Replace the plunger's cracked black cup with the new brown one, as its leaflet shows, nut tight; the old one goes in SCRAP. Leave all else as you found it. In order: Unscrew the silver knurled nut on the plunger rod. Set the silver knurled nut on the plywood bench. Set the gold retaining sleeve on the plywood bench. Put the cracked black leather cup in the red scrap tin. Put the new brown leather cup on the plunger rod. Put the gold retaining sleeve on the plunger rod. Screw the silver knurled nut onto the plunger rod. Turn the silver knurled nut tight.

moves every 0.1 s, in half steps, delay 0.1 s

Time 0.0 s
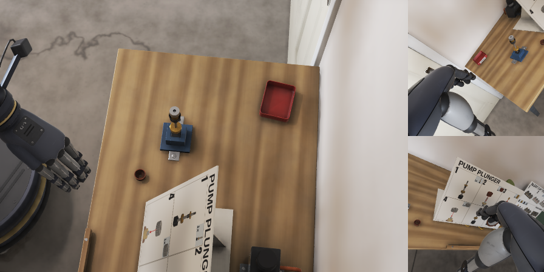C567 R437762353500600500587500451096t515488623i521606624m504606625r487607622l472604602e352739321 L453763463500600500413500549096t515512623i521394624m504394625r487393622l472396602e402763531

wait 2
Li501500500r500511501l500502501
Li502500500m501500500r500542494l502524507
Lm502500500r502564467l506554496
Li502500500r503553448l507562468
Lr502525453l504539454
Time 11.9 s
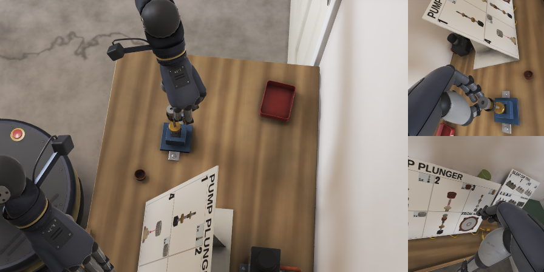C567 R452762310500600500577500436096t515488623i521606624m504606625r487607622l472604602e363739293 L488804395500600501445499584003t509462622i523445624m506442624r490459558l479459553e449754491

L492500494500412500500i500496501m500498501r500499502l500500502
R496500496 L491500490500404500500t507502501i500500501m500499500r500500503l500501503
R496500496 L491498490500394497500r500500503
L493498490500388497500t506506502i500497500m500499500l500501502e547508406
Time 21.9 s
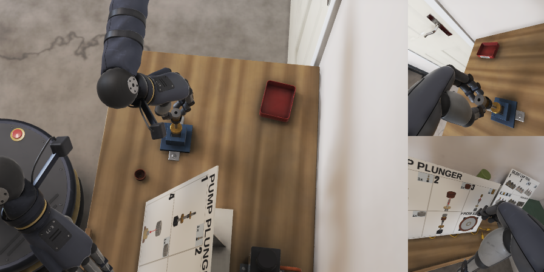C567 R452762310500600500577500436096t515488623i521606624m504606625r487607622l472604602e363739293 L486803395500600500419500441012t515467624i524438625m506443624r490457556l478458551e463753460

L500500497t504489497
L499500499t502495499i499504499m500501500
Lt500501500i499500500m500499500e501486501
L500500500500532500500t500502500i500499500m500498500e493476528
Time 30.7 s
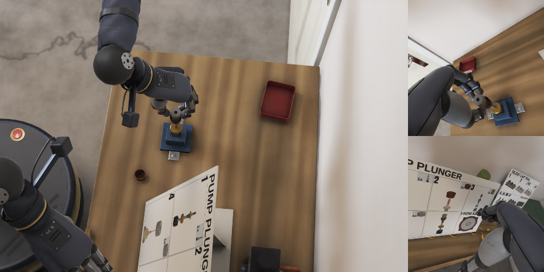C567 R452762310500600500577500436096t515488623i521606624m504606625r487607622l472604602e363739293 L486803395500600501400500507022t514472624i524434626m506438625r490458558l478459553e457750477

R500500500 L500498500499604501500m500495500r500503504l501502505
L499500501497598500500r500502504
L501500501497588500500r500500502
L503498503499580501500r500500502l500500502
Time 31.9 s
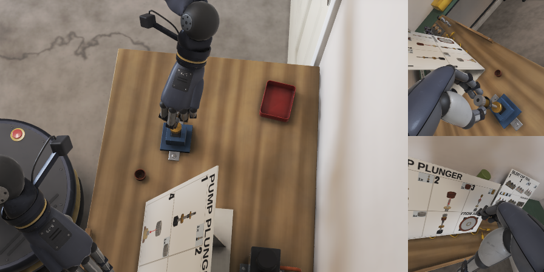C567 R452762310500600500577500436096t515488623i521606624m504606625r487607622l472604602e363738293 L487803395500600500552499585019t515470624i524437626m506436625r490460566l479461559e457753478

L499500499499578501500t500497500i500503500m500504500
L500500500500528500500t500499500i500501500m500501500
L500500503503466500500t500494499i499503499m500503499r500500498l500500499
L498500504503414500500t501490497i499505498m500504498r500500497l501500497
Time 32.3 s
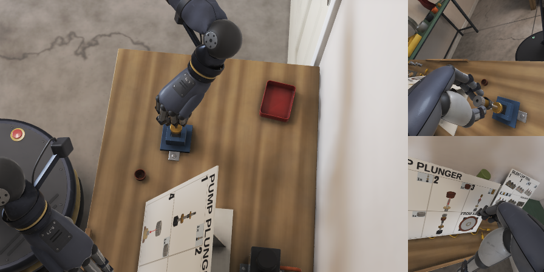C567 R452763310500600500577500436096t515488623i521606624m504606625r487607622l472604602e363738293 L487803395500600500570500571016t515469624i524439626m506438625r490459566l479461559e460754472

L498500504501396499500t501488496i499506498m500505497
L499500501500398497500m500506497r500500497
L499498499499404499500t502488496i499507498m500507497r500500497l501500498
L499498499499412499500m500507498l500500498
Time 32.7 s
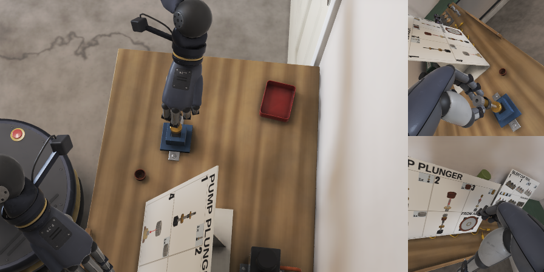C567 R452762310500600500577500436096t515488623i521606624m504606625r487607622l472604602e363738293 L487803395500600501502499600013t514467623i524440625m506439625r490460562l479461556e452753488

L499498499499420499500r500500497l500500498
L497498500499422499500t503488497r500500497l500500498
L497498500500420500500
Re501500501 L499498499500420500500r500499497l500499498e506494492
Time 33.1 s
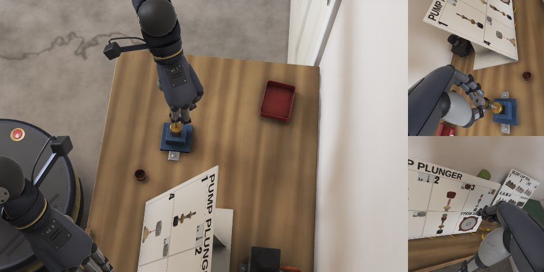C567 R452762310500600500577500436096t515488623i521606624m504606625r487607622l472604602e363738293 L486803395500600501445499583013t515468624i524440625m506440625r490460559l479461553e449752492

L500500497500416500500
L500498497500408500500
L500500497501402499500
L500500497501394499500r499499499l500499499
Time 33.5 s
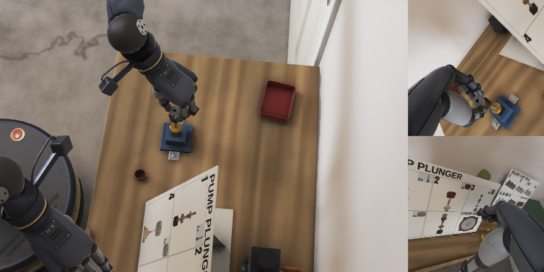C567 R452762310500600500577500436096t515488623i521606624m504606625r487607622l472604602e363738293 L486803395500600500405500530013t515468624i524440625m506440625r491459557l479460552e454752484

L500500497500386500500
L500500497503382500500e542504392
L499500499503392500500t502491497i499505498m500504498e532488398
L499498499503434500500t500497500i500501500m500501500
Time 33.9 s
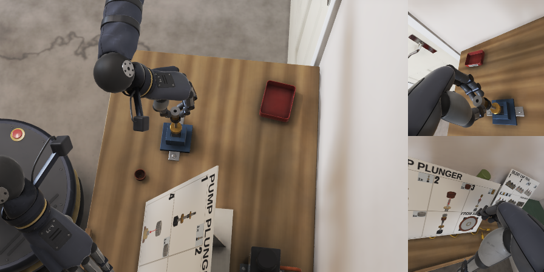C567 R452762310500600500577500436096t515488623i521606624m504606625r487607622l472604602e363739293 L487803395500600499414500449013t515468624i524440625m506440625r490458556l478459551e463752463

Re499498499 L497498500503486500500t500501500i500499500m500499500e504478483
L497500503501548501500t500502500i500498500m500498500
L498500504501594501500t500503500i500496500m500497500
L498500504501614501500t500504500i500496500m500496500
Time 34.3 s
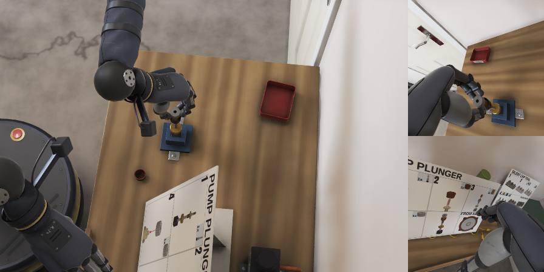C567 R452762310500600500577500436096t515488623i521606624m504606625r487607622l472604602e363739293 L487803395500600500403500474018t515471624i524438625m507437625r490458556l478459551e461749469

L500500503500618503500m500496500
L500500503499610501500t500502500i500497500m500497500r500500502l500501502
L499500501497602500500m500498500r501503503l501503503
L500500500497594500500r500501506l501502505
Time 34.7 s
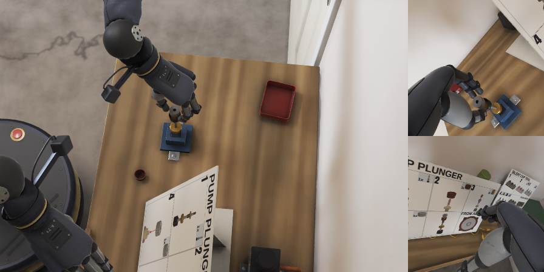C567 R452762310500600500577500436096t515488623i521606624m504606625r487607622l472604602e363739293 L486803395499600501415499553025t515473624i524434625m507433625r490459558l478460553e452751488

L501498501497586500500i499499500r500501504
L501498501499580501500r500500503
L503500500499578501500r500500502l500500502e501496501
L503500500499578501500r500500502
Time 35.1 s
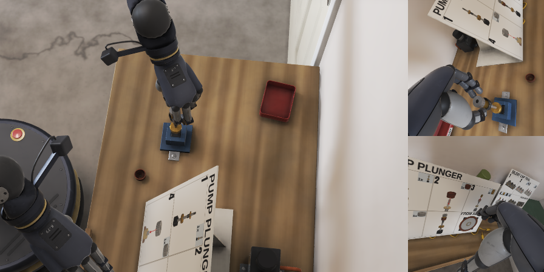C567 R452762310500600500577500436096t515488623i521606624m504606625r487607622l472604602e363738293 L487803395500600501462499593026t515474624i523433625m507433625r490460563l479461556e449751491

L501498499497578500500t500498500i500501500m500502500r500500504l500500503
L500500500500584500500t500497500r500500503
L500500500500592500500t500499500m500501500
L501500499499600501500t500496500i500505500m500505500
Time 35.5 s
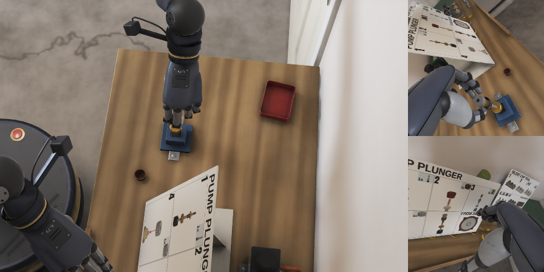C567 R452762310500600500577500436096t515488623i521606624m504606625r487607622l472604602e362738293 L487803395500600501525499597022t515471624i523434625m507435625r490460566l479461559e454752484

L501500499499608501500t500496500m500505500
L500500497500598500500i500505500
L499498499500554500500i500501499m500501499
L499500501501498499500t501493498i500504499m500502499r500500498l500500498
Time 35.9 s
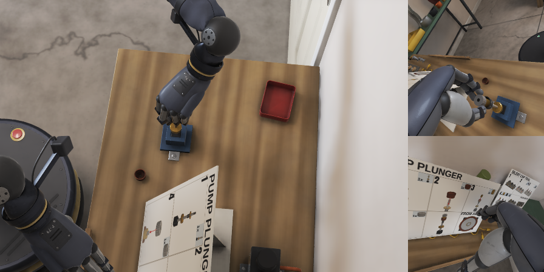C567 R452763310500600500577500436096t515488623i521606624m504606625r487607622l472604602e362738293 L487803395500600499578501563016t515469625i524437626m507439625r490460566l479461559e461754469

L498500504501438499500t501487496i499506498m499504498r500500497l501500497
L498500504501402499500t501487496i499507498m499505498e466486585
L497498503500396500500t502488496i498509497m500505498r500500497l501499497
L497498500500400500500r500500497
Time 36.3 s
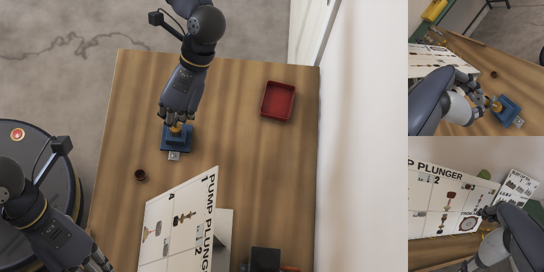C567 R452762310500600500577500436096t515488623i521606624m504606625r487607622l472604602e363739293 L487803396500600501529499596012t513466624i524437625m506441624r490460563l479461556e455752483

L499498499500408500500l500500498
L499498499499416499500t504488497i499508498r500500497l500500498
L499498499499422499500l500500498
L499498499499422499500
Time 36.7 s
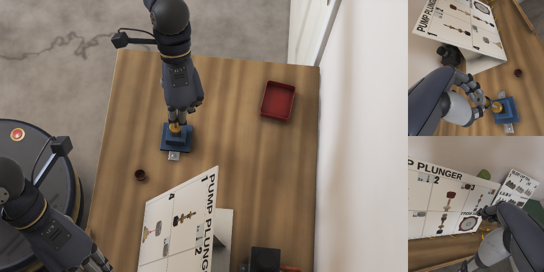C567 R452762310500600500577500436096t515488623i521606624m504606625r487607622l472604602e363739293 L487803395499600501465499594012t514467624i524438625m507441624r490460560l479460554e449751491

L499500499499420499500r500499498l500499498
L497500497501418499500
L497500497501412499500
L500500497500406500500r499499498l500499499
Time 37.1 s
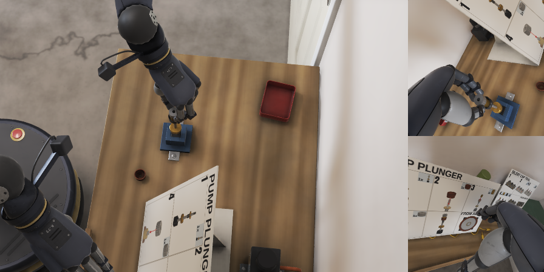C567 R452762310500600500577500436096t515488623i521606624m504606625r487607622l472604602e363739293 L486803395500600500417500555012t514466624i524438625m507441624r490459558l479459552e451752488

L500500497500398500500
L500500497501388499500
L500500497503384500500t504488496r500498499e545500395
L500500497503384500500e538488390
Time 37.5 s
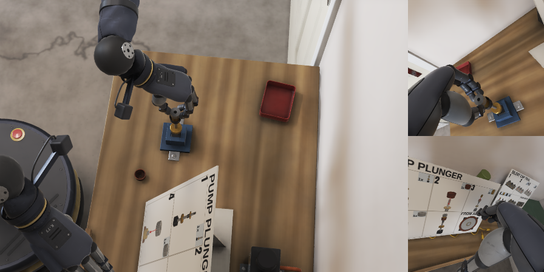C567 R452762310500600500577500436096t515488623i521606624m504606625r487607622l472604602e363738293 L487803395500600499403499477012t514467624i524438625m507441624r490458556l478459551e460753471

L499500499503414500500e524484416
L499498499503460500500
hold
L499500501
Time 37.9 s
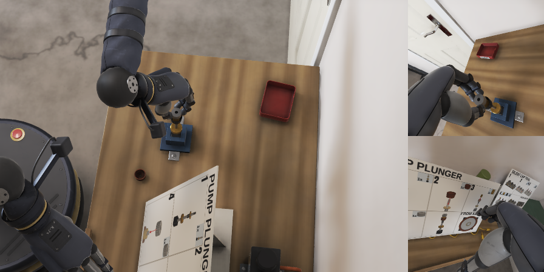C567 R452762310500600500577500436096t515488623i521606624m504606625r487607622l472604602e363739293 L487802395501600499419500442012t515467624i524438625m507441624r490457556l478459551e463751460

Lt504491497m499502499
Lt503493498i498507498m499501500
Lt501496499i499503499m500501500
Lt499500500i501500500m501500500
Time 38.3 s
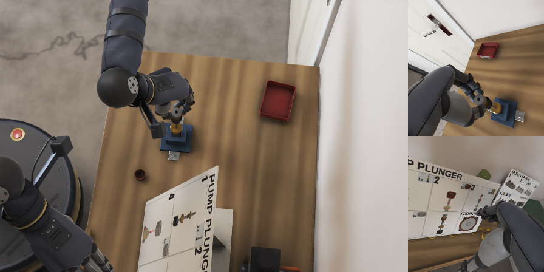C567 R452762310500600500577500436096t515488623i521606624m504606625r487607622l472604602e363739293 L487802395500600500419500442013t515467624i524437626m506441624r490457556l478459551e463751460

Lt500501500i501498500m501499500
Lt500503500i500497500m500497500
Lt500504500i499496500m500496500
Li500496500m500496500
Li500498500
hold
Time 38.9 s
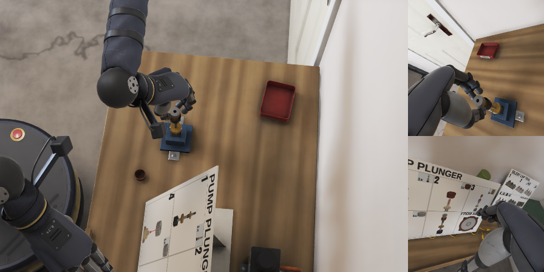C567 R452762310500600500577500436096t515488623i521606624m504606625r487607622l472604602e363739293 L486802395500600500419500442022t514472624i524432626m507437624r490457556l478459551e463751460

hold
hold
L500500500500528500500
L500500500500574500500
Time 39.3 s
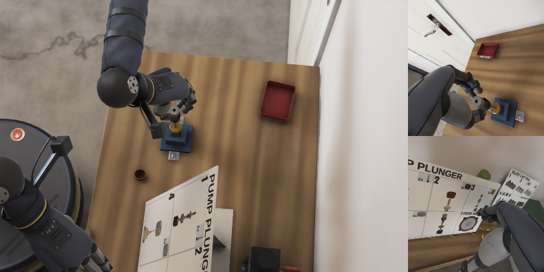C567 R452762310500600500577500436096t515488623i521606624m504606625r487607622l472604602e363739293 L487803394500600500414500449023t514472624i524432626m507436624r490457556l478459551e463751462

L500498503500602500500m500499500r500501502l500501501
L498498504500612500500t501501500m500498500l501502502e462496604
L498498504499612501500r500503503l501503503
L499498501499606501500r500501505l501501505
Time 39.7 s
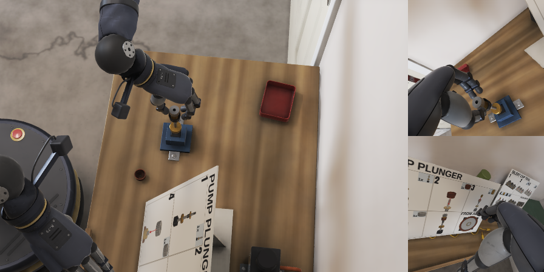C567 R452762310500600500577500436096t515488623i521606624m504606625r487607622l472604602e363738293 L486802395499600501404499526024t515472624i524432626m507434624r490458558l479461553e455750482

L500498500497598500500t500501500i500501500m500499501
L501498499497590500500m500499501r500500503
L503498500497584500500r500500502l500500502
L501498501499580501500r500500502l500500502
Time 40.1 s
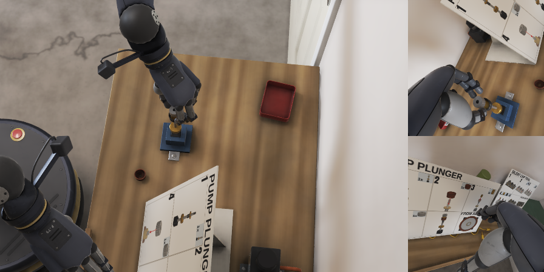C567 R452762310500600500577500436096t515488623i521606624m504606625r487607622l472604602e363738293 L487802395500600501449499586025t515473624i524433626m507433625r490459563l479461557e449751491

L501498501499578501500r500500502
L501500499499578501500r500500502l500500502
Re501500501 L501500499499584501500e521498470
L501500499499590501500r500501501
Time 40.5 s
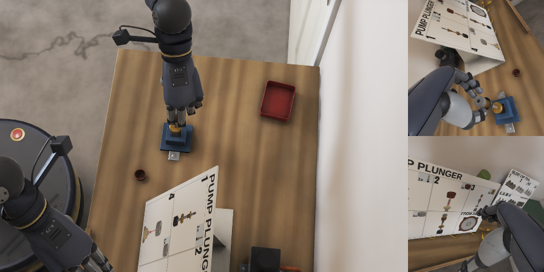C567 R452762310500600500577500436096t515488623i521606624m504606625r487607622l472604602e363738293 L487803395500600501500499600025t515473624i524433626m507433625r490459565l478461559e452751488

L501496499497596500500i500501500r500501501
L499498499500606500500t500496499i499503499m499503499l501500500
L500500497500612500500t500497500i500505500m500505500e543504402
L500500497500616500500t500497500i500505500m500505500
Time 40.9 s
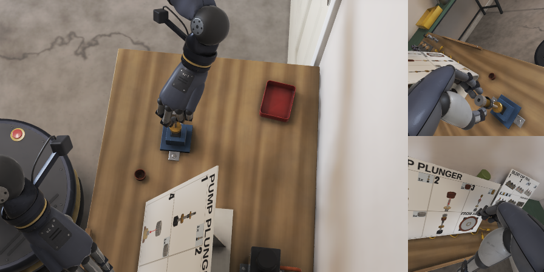C567 R452762310500600500577500436096t515488623i521606624m504606625r487607622l472604602e363738293 L487802395500600500570500571020t515471624i524435625m506435625r490460566l479461560e460752472

L499500499501606501500t500498501i500504500m500504500
L499500499503562500500t500497501
L500500500503510500500t500501500i500501500m500501500
L500500506501450499500t500496498i499503499m500502499l500500499e491492546
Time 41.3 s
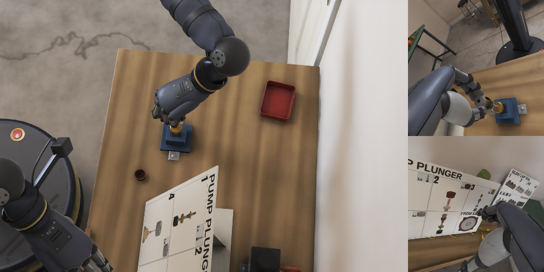C567 R452763310500600500577500436096t515488623i521606624m504606625r487607622l472604602e362738293 L487802394500600500595500532016t515470625i524438626m506439625r490460566l479461560e463753459

L500502506501404499500t500494498i499505499m500503499r500500497l500500497
L498500504501386499500i499504499
L499498501500384500500t502493499m500503499r500500497
R499500499 L499498501499392499500t502492498i499504499m500504499r500500497l501499498
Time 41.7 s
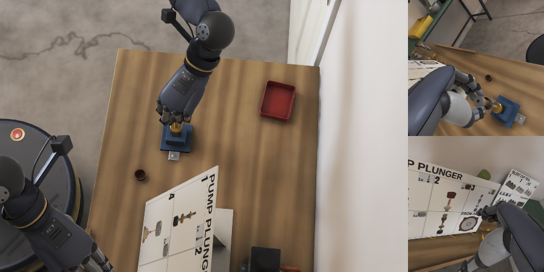C567 R452762310500600500577500436096t515488623i521606624m504606625r487607622l472604602e363738293 L487802395500600501545499589015t514469624i524439625m506440625r490460563l479461557e457752479

L497498500499400499500t503490497i499505498m500504498r500500497l501499498e463490572
L499500499499408499500t503489497m499505498l501499498
L499500499499418499500t503488497i499507498r500500497l500500498
L497498500499422499500l500500498
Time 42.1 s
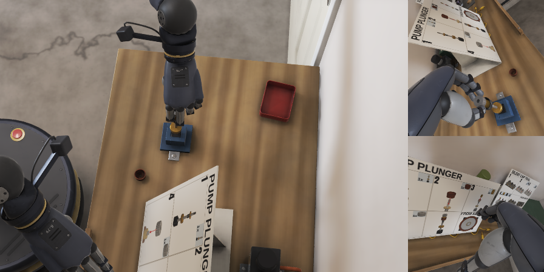C567 R452762310500600500577500436096t515488623i521606624m504606625r487607622l472604602e363738293 L487802395500600501478499597013t515468624i524439625m506440625r490460560l479460554e450751490

L499498499499422499500t502488496i499508498m500506498r500499497l500500498
L499498499500420500500l500499498
L499500499500418500500
L500500497500412500500
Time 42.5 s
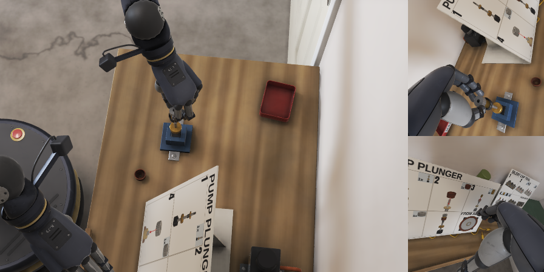C567 R452762310500600500577500436096t515488623i521606624m504606625r487607622l472604602e363738293 L486802395500600500426499568013t515468624i524440625m506441625r490459557l479459552e450751490

L500500497501402499500r499499499l500499499
L500496497501418499500
L499490499501458499500
L500488500r500498499
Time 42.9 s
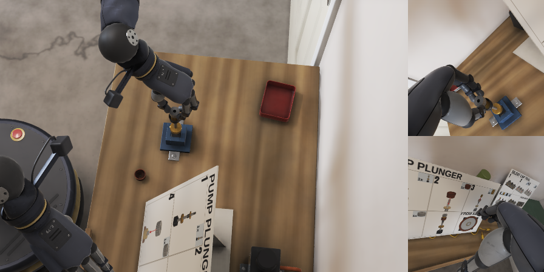C567 R452762310500600500577500436096t515488623i521606624m504606625r487607622l472604602e362738293 L487801395500600500402500520013t515468624i524440626m506441625r490459556l478458551e456751481

L499488501
L499490501
hold
hold
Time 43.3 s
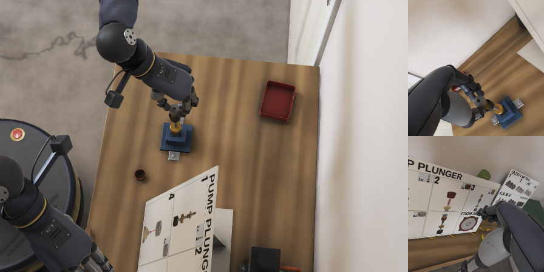C567 R452762310500600500577500436096t515488623i521606624m504606625r487607622l472604602e363738293 L486799395500600500402500520013t515468624i524440626m506441625r490457556l478458551e456751481

hold
hold
L501484504
L504476510
